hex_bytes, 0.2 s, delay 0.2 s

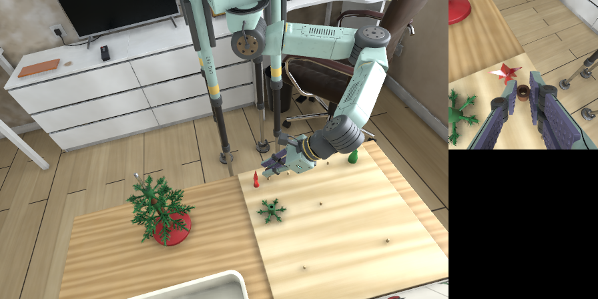R 37 652 471, -68 71 19, 26 0 96, 17. Camera 718, -11 75 65, 99 15 0

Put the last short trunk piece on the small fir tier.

8468057B0800800800FFF
